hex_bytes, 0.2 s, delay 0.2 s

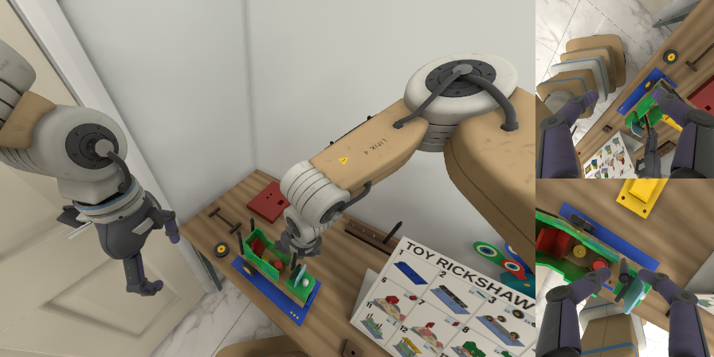R 80 482 240, 4 97 22, 99 -1 -14, 33, tips 0 -25 146, 0 24 146. L -182 318 145, 1 100 1, -4 -1 100, 65, tips 0 42 146, 0 -40 147. Base. Head -7 41. Camera 1413, 0 66 75, 100 0 0

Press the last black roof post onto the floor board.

8608446F4800800800BDC8008008008008008008008008008008008007A8800800800800800800800800800800800
